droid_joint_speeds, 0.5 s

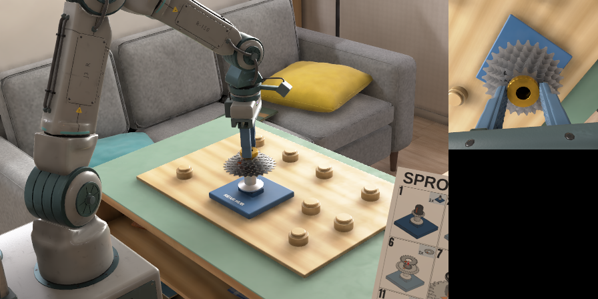R joints -20 18 -27 112 9 52 41, 501 -19 140, 0 -1 -100, -79 -61 1, 39. Torso joints 530. Base. Camera -430 -1121 850, 55 71 -44, 77 -64 -6

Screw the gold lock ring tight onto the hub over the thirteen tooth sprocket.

[-0.37, 0.09, -0.47, 0.01, 0.23, 0.03, 1.92, 0.73, 0.001, 0.000, 0.000, 0.000]
